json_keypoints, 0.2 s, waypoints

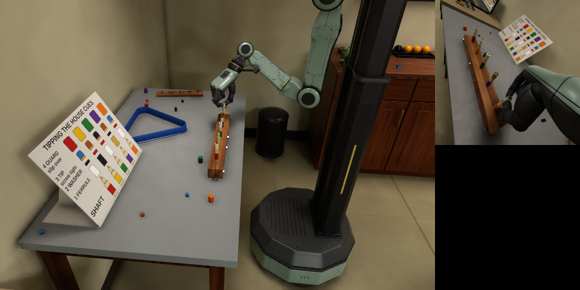R 462 26 112, 3 2 -100, 74 67 4, 1, tips 22 41 128, 25 68 130, 8 54 75, -13 51 67. Base. Camera 345 1323 767, 9 -83 -55, -99 -11 1
{"arm": {"points": [458.1, 23.5, 231.8, 453.8, 19.0, 111.5, 469.3, 33.2, 112.3], "thumb": [22.1, 40.9, 128.2], "index": [24.5, 68.1, 130.2], "middle": [8.5, 54.0, 75.3], "ring": [-13.5, 51.3, 67.0]}, "base": [0.0, 0.0, 0.000]}

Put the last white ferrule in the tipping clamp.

{"arm": {"points": [459.3, 23.6, 220.5, 454.5, 19.7, 100.2, 469.8, 33.7, 100.9], "thumb": [22.5, 44.9, 126.3], "index": [25.2, 64.7, 128.8], "middle": [8.5, 53.6, 76.0], "ring": [-13.5, 51.3, 66.9]}, "base": [0.0, 0.0, 0.001]}
